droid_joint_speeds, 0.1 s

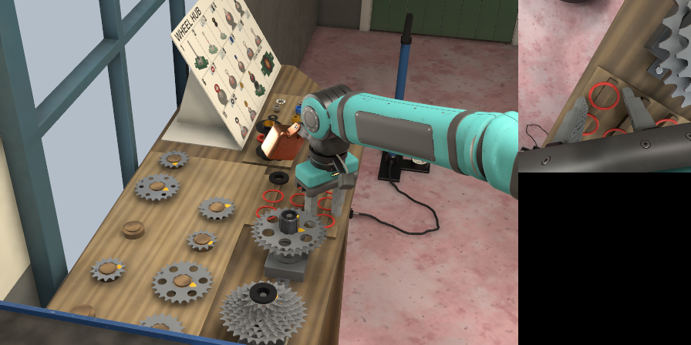R joints 36 -1 108 0 72 2, 526 -342 27, 0 1 -100, 62 78 1, 49. Base. Camera 262 747 896, 28 -77 -57, -94 -34 0

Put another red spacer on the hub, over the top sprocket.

[0.00, 0.00, 0.02, 0.00, -0.02, 0.00, 0.56, 0.000, 0.000, 0.00]
